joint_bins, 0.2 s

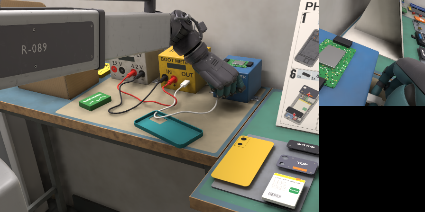R joints -3 76 244 -39 -71 119, 812 -70 23, 31 1 -95, -13 -99 -6, 0, tips 15 37 103, 19 62 105, 7 33 70, -8 29 65, -18 31 57. Torso joints 715. Base. Camera -91 -433 505, 75 48 -46, 50 -86 -8

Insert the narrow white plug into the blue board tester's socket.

128 128 128 128 128 128 16 129 122 129 127 132 128 128 129 134 128 128 132 127 128 131 128 128 128 128
